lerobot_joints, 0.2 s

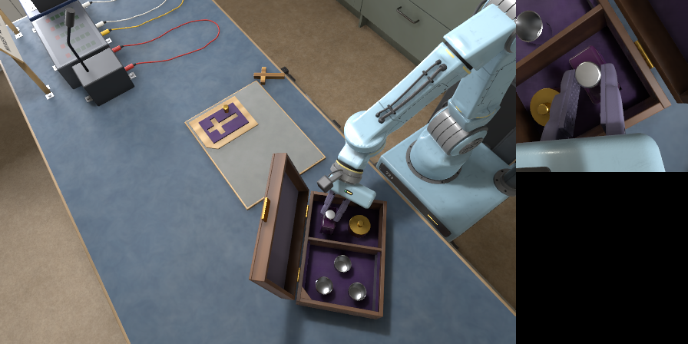R joints 10 4 -1 130 -92 -27 -98, 509 -4 89, 67 28 -69, 39 -92 1, 22. Torso joints 348. Camera 760 185 890, -20 -41 -89, -83 56 -7
{"j1.pos": 9.8, "j2.pos": 4.2, "j3.pos": -0.6, "j4.pos": 130.4, "j5.pos": -92.2, "j6.pos": -27.4, "j7.pos": -97.9, "grip.pos": 30, "t1.pos": 347.5}

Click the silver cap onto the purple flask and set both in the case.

{"j1.pos": 9.9, "j2.pos": 4.7, "j3.pos": -0.5, "j4.pos": 130.9, "j5.pos": -89.9, "j6.pos": -27.2, "j7.pos": -100.4, "grip.pos": 16, "t1.pos": 347.6}
